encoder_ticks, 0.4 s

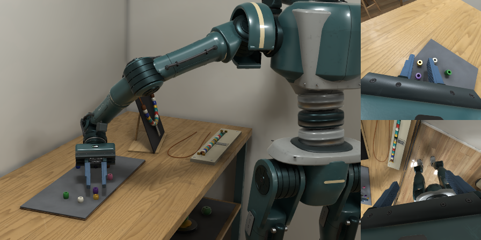R joints 97 4 -73 110 103 -104 108, 284 49 361, 0 0 -100, 0 -100 0, 110. L joints -40 68 7 74 59 -104 -22, 31 638 49, -82 5 -57, 7 100 -1, 31. Torso joints 496. Base. Camera -1216 732 601, 93 -24 -28, -24 -97 4
3153,2097,1214,3301,3218,870,3282,110,1588,2823,2133,2887,2722,865,1800,31,496,0,0,2048

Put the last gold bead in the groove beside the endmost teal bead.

3153,2097,1214,3301,3218,870,3282,110,1669,2793,2056,2835,2687,889,1783,31,495,0,0,2048
